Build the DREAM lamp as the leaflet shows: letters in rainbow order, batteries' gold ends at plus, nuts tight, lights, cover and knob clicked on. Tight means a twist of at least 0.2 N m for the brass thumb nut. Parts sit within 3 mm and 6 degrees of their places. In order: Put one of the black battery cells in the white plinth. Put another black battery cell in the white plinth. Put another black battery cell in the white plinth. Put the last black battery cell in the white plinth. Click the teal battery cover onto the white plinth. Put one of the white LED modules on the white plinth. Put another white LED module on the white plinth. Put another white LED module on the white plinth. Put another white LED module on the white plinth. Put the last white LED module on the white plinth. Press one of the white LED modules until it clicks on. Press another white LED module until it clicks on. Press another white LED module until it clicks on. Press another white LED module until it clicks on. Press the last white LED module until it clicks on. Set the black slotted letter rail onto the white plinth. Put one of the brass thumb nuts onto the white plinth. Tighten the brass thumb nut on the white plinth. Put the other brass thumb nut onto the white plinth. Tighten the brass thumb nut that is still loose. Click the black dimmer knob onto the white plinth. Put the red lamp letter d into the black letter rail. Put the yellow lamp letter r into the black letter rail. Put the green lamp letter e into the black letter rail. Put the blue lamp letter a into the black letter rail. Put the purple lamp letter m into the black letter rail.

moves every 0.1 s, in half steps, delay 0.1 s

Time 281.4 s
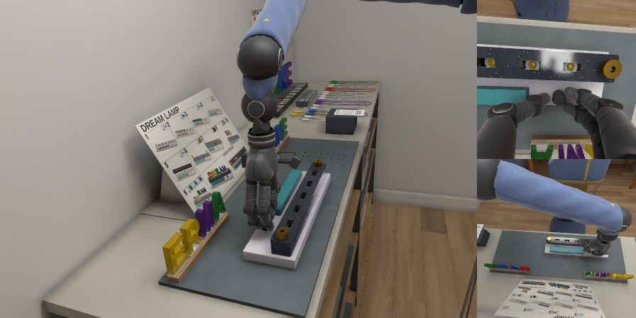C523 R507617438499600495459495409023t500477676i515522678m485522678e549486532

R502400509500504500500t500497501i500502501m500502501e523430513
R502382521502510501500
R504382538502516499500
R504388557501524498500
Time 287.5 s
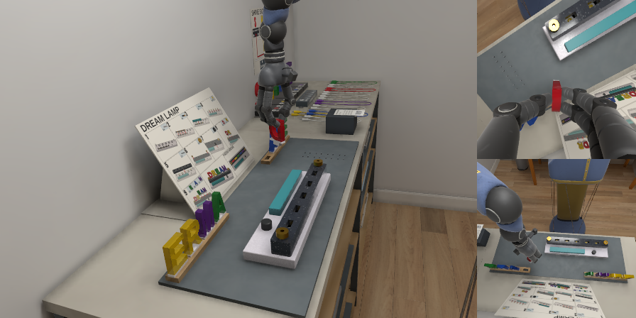C523 R526588528499600500421499439011t500483676i515515678m485516677e610465585

R529486444500418500500e491480487
R527488443498418499500e491482487
R529490444498420499500e489484487
R529492444498418499500e489484487
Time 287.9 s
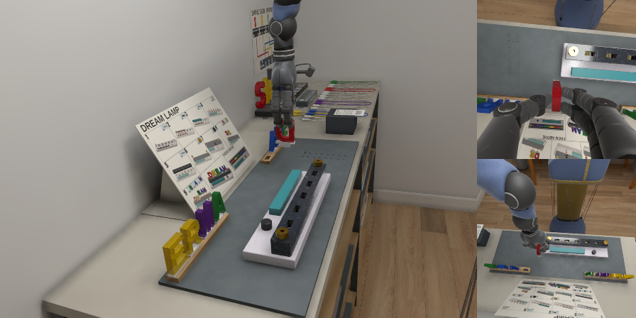C523 R532586515500600500477500403011t500483676i515515678m485516677e607458581

R529494444500418500500e484486483
R529498444500418500500e482488482
R529498444498418499500e484488483
R529500444498418499500e482490482
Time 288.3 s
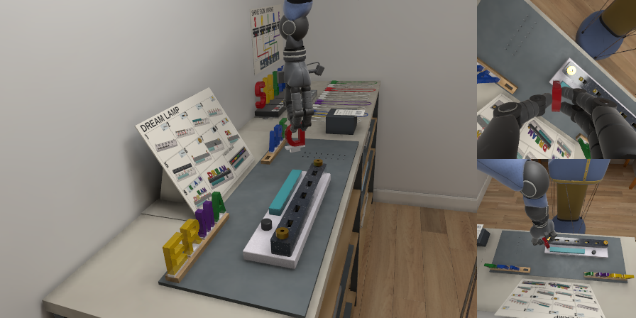C523 R538586504500600500537500407010t500483676i515515678m485516677e603454576

R529504444500420500500e476492481
R529508444500420500500e473494478
R525512449498426499500e474498480
R521514456498438499500
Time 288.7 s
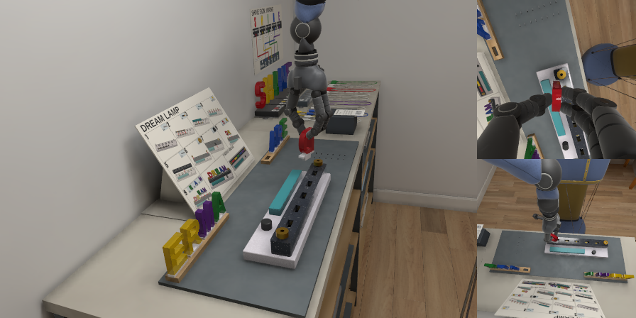C523 R543588492500600500582500443010t500483676i515515678m485516677e597452571

R515514471500458500500
R509514484500478500500
R504510493
R503506497
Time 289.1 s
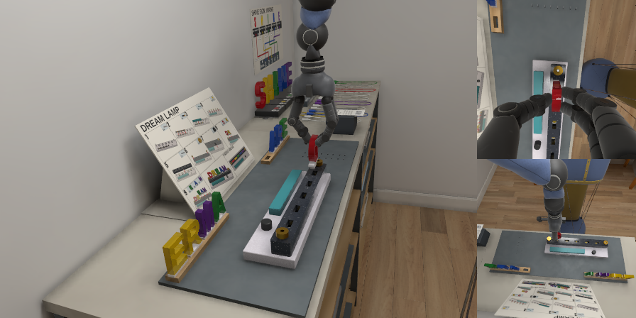C523 R545592489500600500592500461010t500483676i515515678m485516677e594453569

hold
R501498496500500500500
hold
hold
hold
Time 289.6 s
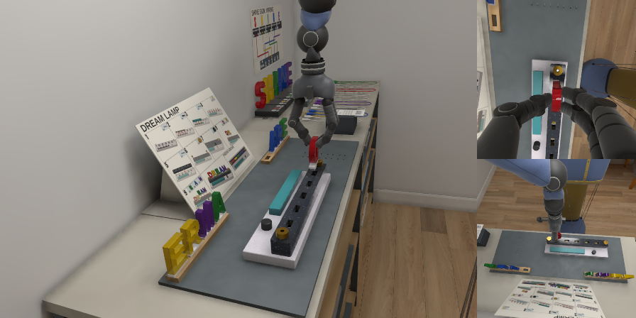C523 R545592489500600500592500461010t500483676i515515678m485516677e593453569

R501504496501502498500
R502508494
R502512494499502498500
R501512496499502498500
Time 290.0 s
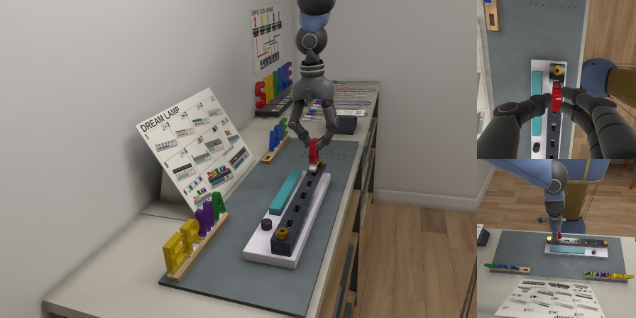C523 R545594488502600500592498460010t500483676i515515678m485516677e592455569

R502512499
R503510497
R501512496
R501514496
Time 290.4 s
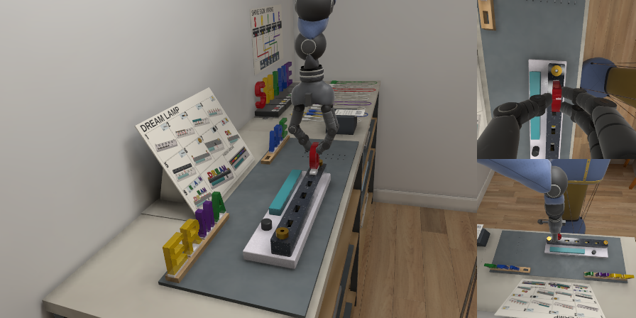C523 R546597488502600499591498459010t500483676i515515678m485516677e591457569

hold
hold
hold
R501498496t500513495i500489496m500490497
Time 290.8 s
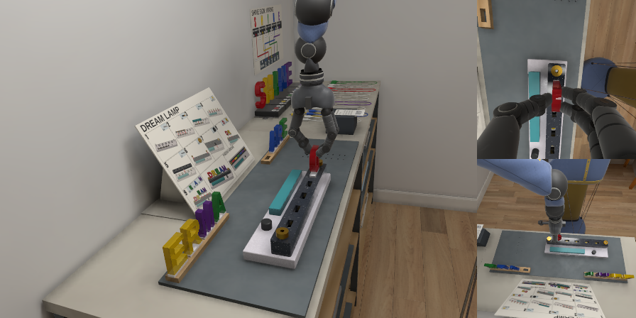C523 R546598488502600499591498459010t500483676i515515678m485516677e590458569

Rt500505499i500496499m500497499
Rt500499500i500501500m500501500
Rt500498500i500502500m500502500
Rt500497500i500503500m500503500
Rt500497500i500503500m500503500
hold
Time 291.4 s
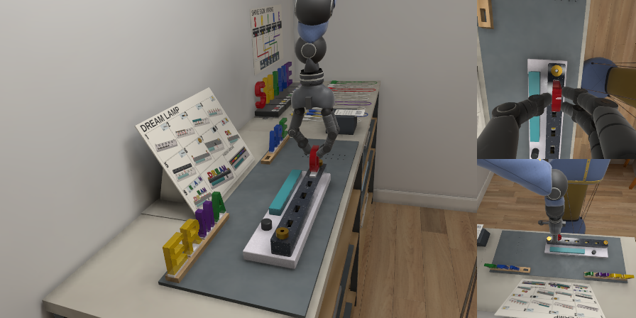C523 R546599488502600499591498459017t500480676i515518678m485519678e590458569

Rt500498500i500503500m500502500
Rt500498500
Ri500502500m500501500
Rm500501500
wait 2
R501480498t500499500i500501500m500501500e510486501
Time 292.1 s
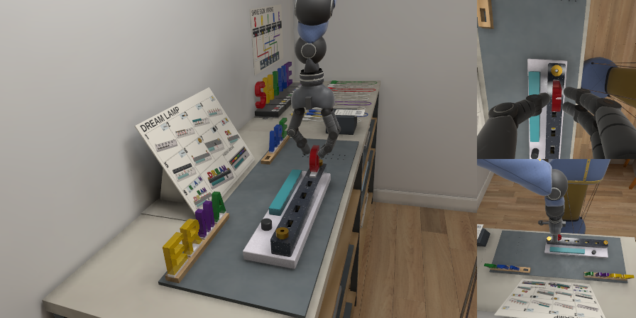C523 R546599488502600499591498459023t500477676i515522678m485522678e590458569

R497458495
R487428486t500499500m500501500
R474408476t500499500e516446480
R448408456e493444459
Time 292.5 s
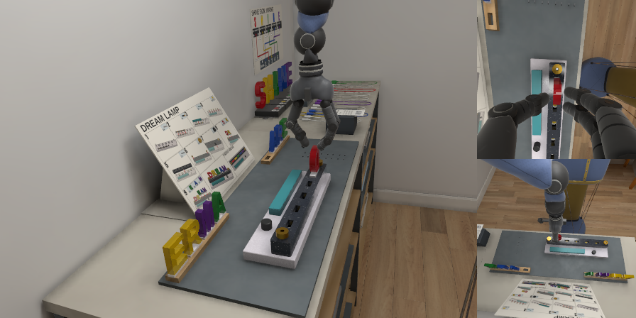C523 R544590487502600499591498460025t500476676i515523678m485523678e593453568

R424424439502500501500e463458440
R409452426e439478429
R402476420e428494423
R398496419e422508422
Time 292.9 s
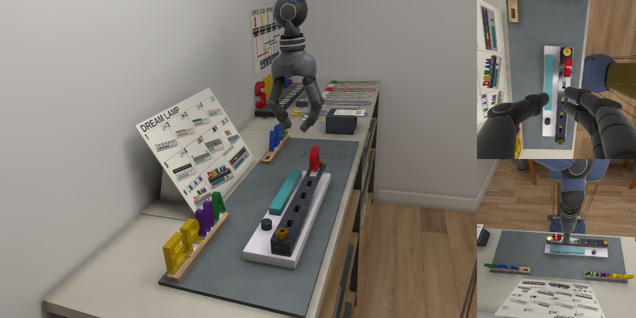C523 R530575476502600500591498459026t500475676i515523678m485523678e586443555

R400508420499498502500e422516417
R402518420e424524418
R403524418e424532416
R404532421e427540415
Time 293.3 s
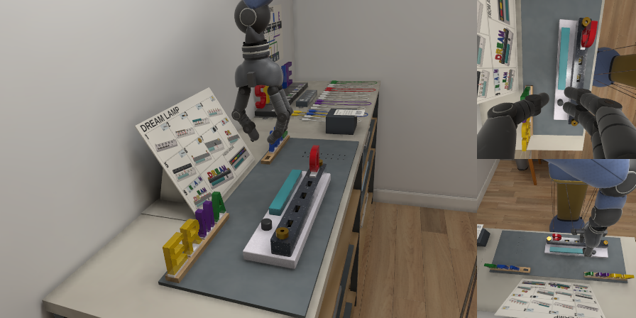C523 R505577457502600500592498460026t500475676i515523678m485523678e565446532

R405538423e431544412
R407546426501498504500e434550411
R407548426e436556409
R409554426e441560406
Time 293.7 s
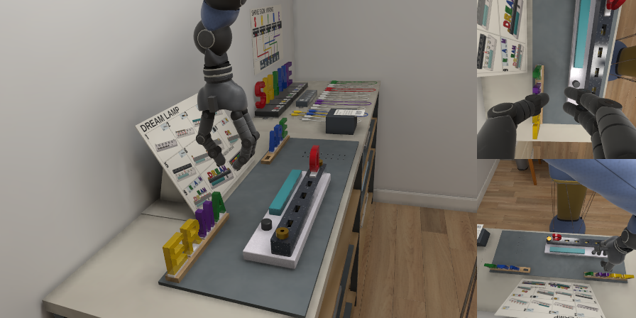C523 R484585441502600500592498461026t500475676i515523678m485523678e550456511

R414558430e446564406
R428558440e456560419
R442552454
R466540472
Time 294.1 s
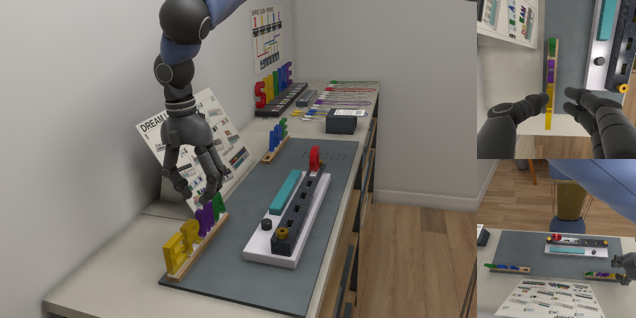C523 R467597428502600500592498461026t500475676i515523678m485523678e541468493

R485528487
R496516499
hold
R502502501
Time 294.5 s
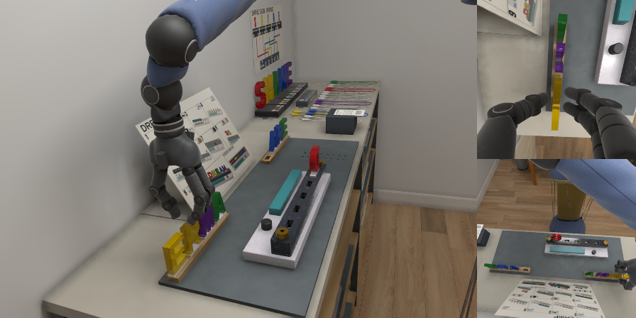C523 R463603425501600500592499461026t500475676i515523678m485523678e539471490

hold
hold
hold
hold
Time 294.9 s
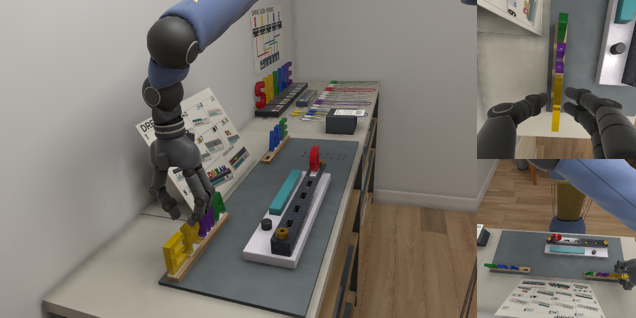C523 R463603425501600500592500461026t500475676i515523678m485523678e539471491

hold
hold
R502496501
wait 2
R502498499
hold
R502502499
R505514497
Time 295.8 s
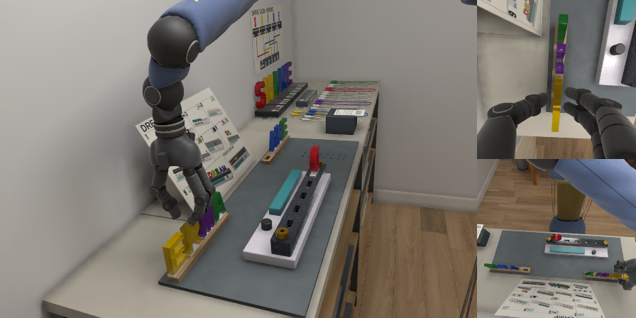C523 R463603425501600500592500461026t500475676i515523678m485523678e539471491

R505526495499500502500
R505530495
R502526499
R501514498
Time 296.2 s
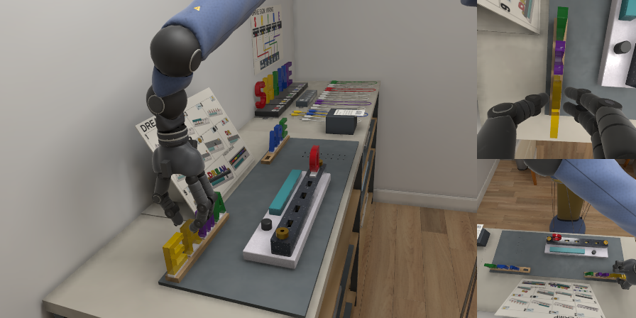C523 R464609425500600500592500461026t500475676i515523678m485523678e538475492

hold
hold
Rt500504500i500495500m500496500
Rt500510500m500495500
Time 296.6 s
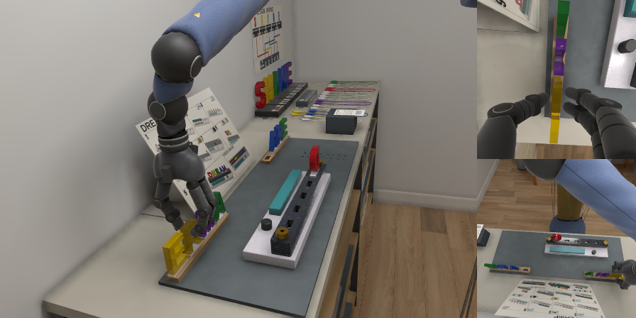C523 R464610425500600500592500461024t500476676i515522678m485523678e538476491

Rt500505500i500495500m500495500
Rt500505500i500494500m500495500
Rt500500501m500495500
Rt500504499i500497499m500498499
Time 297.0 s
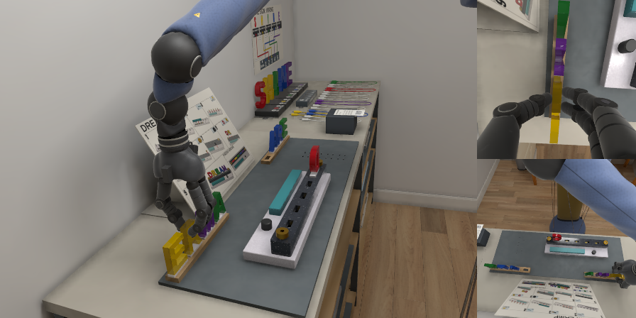C523 R464610425500600500592500461014t500481677i515517679m485517678e538476492

Rt500512495i500493497m500493497
Rt500519491i500488494m500489495
Rt500519491i500487494m500487494
Rt500519491i500485494m500486494
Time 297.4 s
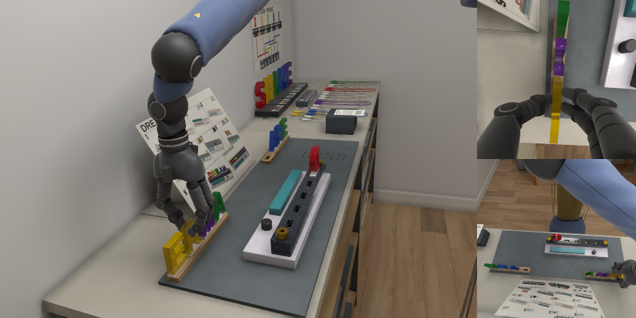C523 R464610425500600500592500461011t500484676i515516678m485517678e538476491

Rt500519492
Rm500486495
hold
R502496499
R502482499
R501464498
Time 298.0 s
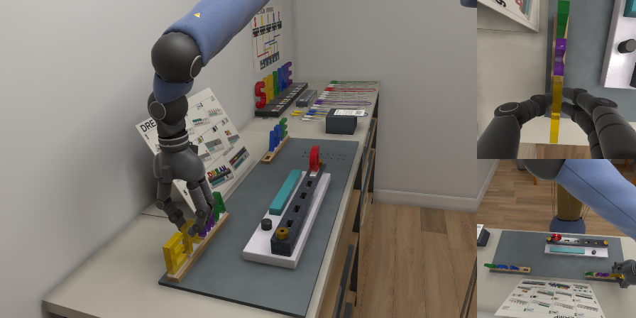C523 R464610425500600500592500461010t500484676i515516678m485517678e538476492

R501436498
R504412501500498500500e516446496
R512400508500486500500
R527400514501470498500
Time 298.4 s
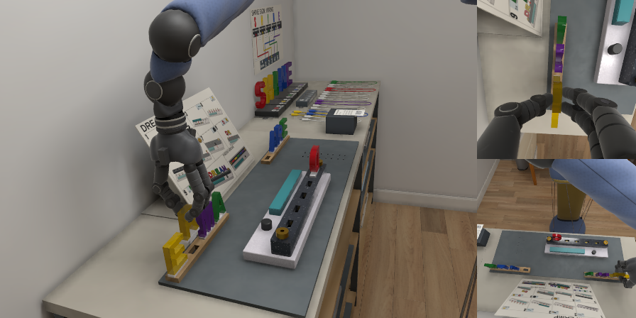C523 R464595425499600500593500463010t500484676i515517678m485517678e542463493

R544414527501448498500
R560432538500430500500
R568452544500420500500e547424540
R572466546501418498500e546432536
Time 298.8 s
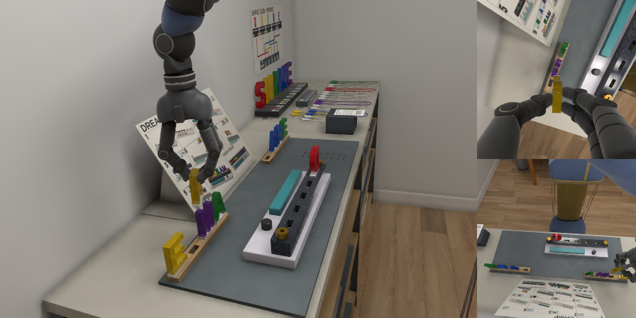C523 R474579432499600500600501504010t500484676i515517678m485517678e552446501

R572480546501416498500e545440533
R569488542499416498500e543448533
R569492542499418498500
R571496543501418498500
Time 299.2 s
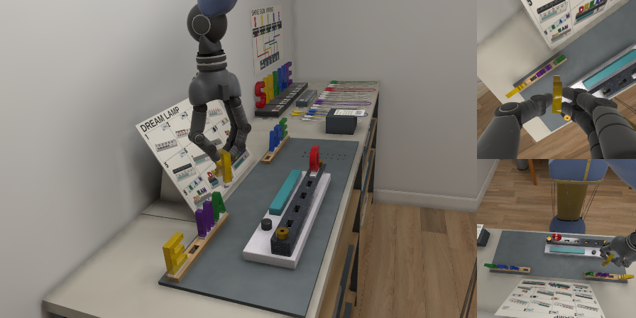C523 R487575440499600500584501555010t500484676i515517678m485517678e560435507

R571500543500418500500
R571504543500416500500
R571506543501416498500e532490549
R569510542501416498500e527502558
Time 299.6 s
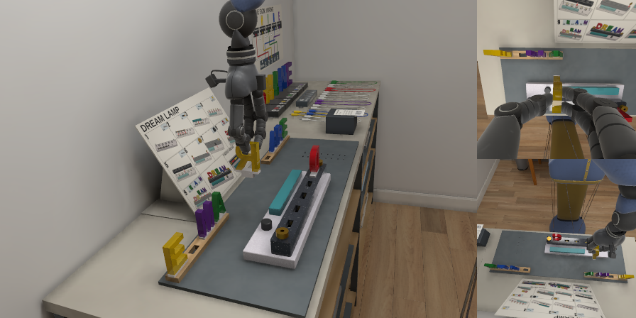C523 R504576452499600500529500596010t500484676i515517678m485517678e571426516

R569514542499418498500e524516569
R569514542501418498500e523514565
R571518541501416498500e523524571
R570520541500416500500e526516562
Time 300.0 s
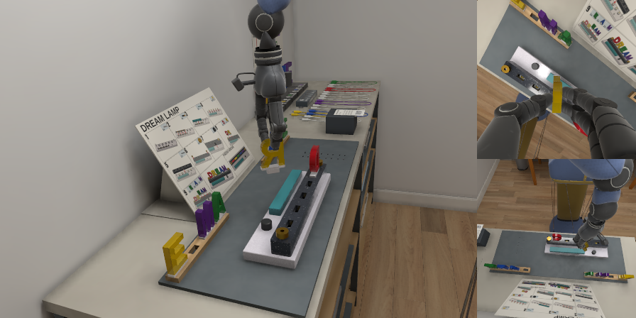C523 R519579461500600500469500595010t500484676i515517678m485517678e577428531

R571526543500418500500e527504545
R570528541500420500500e526496532
R561530534501428498500
R548530528501442498500e510526538
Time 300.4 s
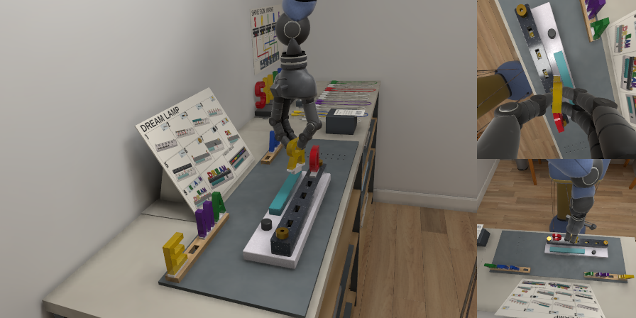C523 R534586470499600500420500560010t500484676i515517678m485517678e583428538

R531526517501464498500e500540544
R517520507500482500500e494540536
R506512502500492500500e495524519
R503506497e494514507
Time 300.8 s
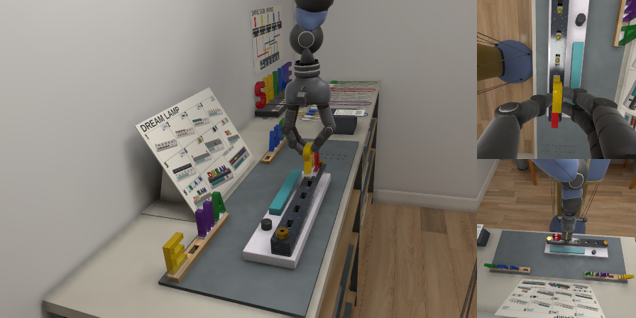C523 R540591474500600499408500540010t500484676i515517678m485517678e582435545

hold
R501498496
hold
hold
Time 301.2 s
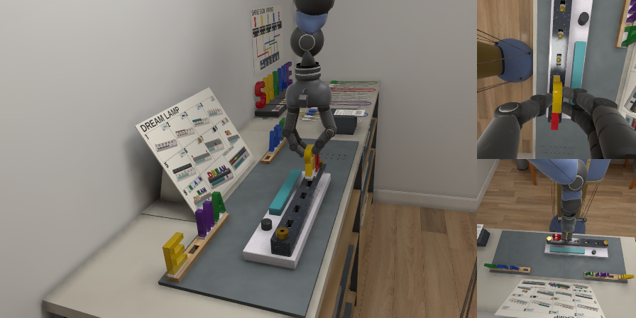C523 R540592474500600500408500539010t500484676i515517678m485517678e582435545

hold
hold
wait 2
R501496496
hold
